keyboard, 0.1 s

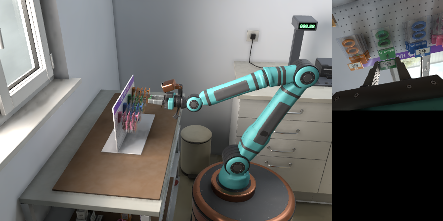R -86 756 1524, -99 -4 14, -14 0 -99, 39. Camera 1768, -1 48 88, 100 1 0

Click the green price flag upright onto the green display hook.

> a3 w1 x38
